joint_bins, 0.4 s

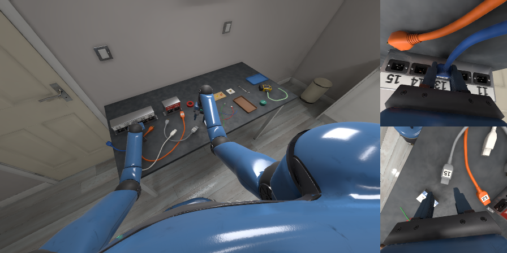R joints 7 35 75 7 -112 28, 614 -259 104, -2 12 -99, 54 84 9, 49. L joints -8 24 70 -17 -53 25, 727 173 45, 69 14 -71, -19 98 0, 33. Torso joints 662. Camera 92 -24 780, 57 -18 -80, -31 -95 0

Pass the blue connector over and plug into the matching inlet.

143 129 124 123 123 193 132 124 111 158 127 116 128 0 128
